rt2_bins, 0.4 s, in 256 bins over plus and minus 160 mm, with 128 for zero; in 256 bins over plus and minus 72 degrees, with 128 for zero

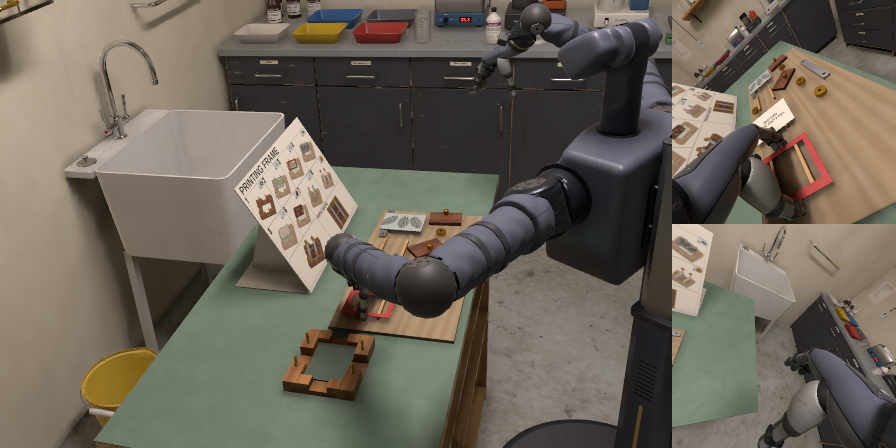R 537 -246 293, 0 0 -100, 100 0 0, 96, tips 15 -12 123, 21 106 124, 4 106 125, -13 107 122, -28 104 102. L 373 385 26, 1 0 -100, -54 84 -1, 80, tips 15 0 124, 24 -94 125, 7 -95 125, -10 -40 63, -21 -39 57. Base. Camera -607 1228 966, 68 -54 -50, -65 -75 -8

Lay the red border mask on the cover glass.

0 128 128 128 128 128 128 0 128 128 128 128 128 128 128 128 128 128 128 128 128 128 128 128 128 134 128 128 128 83 128 128 128 128 128 128 128 128 128 128 127 126 128 127 127 128 128 128
